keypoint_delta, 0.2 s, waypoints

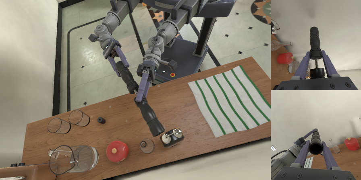R -136 428 299, 45 0 -89, -71 61 -35, 41. L -68 428 164, -28 0 -96, -1 -100 0, 40. Camera 723, -18 89 43, 98 20 0

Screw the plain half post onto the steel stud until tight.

R501500500469471485527529515 L500501500501508501500489500
